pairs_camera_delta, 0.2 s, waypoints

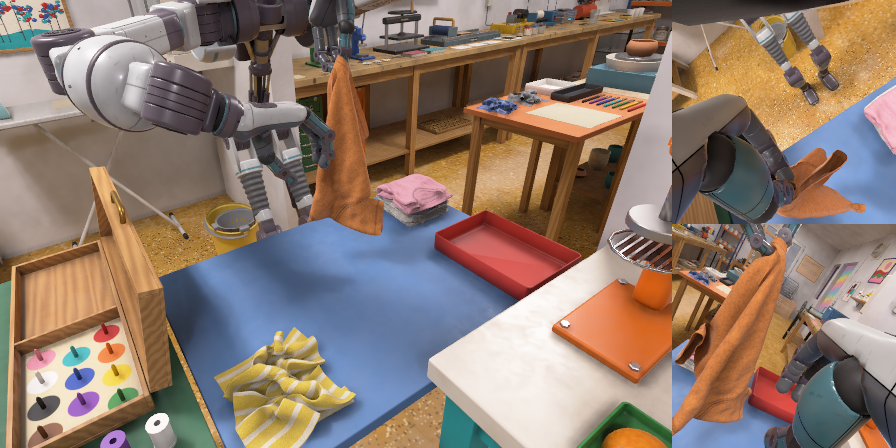R -58 -106 755, 37 66 65, 79 -59 15, 41, tips 21 27 153, 30 88 155, 6 89 155. L 12 -324 835, 20 97 13, 51 0 -86, 0, tips 20 -52 151, 27 -68 153, 6 -66 153. Base. Camera 585, -5 -86 -51

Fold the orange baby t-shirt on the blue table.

R: position x=+0 y=-4 z=+0 rotation rx=+0.6 ry=+0.5 rz=+0.0 grip=-1 thumb thumb_x=+0 thumb_y=-1 thumb_z=+0 index index_x=+0 index_y=+0 index_z=+0 middle middle_x=+0 middle_y=+0 middle_z=+0 | L: position x=-1 y=-3 z=-2 rotation rx=+0.0 ry=+0.0 rz=-0.1 thumb thumb_x=+6 thumb_y=-27 thumb_z=-13 index index_x=+2 index_y=+20 index_z=-9 middle middle_x=+1 middle_y=+9 middle_z=-5 | base forward=+0 left=+0 turn_left=+0.0
